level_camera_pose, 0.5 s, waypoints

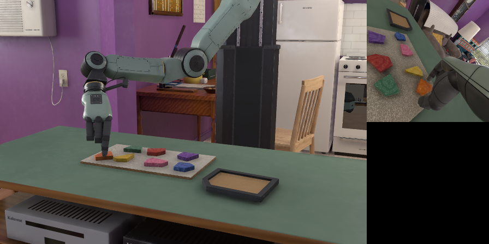R -236 348 1208, 0 100 1, 21 1 -98, 36, tips 20 18 148, 19 94 150, 8 52 90, -14 48 80. Base. Camera 389, 0 22 98, 100 0 0
R441587552500600501521501402036t500500500i500500500m500500500r500500500 B500500500

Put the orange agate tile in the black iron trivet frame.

R441591552500600500520500402036m499500500
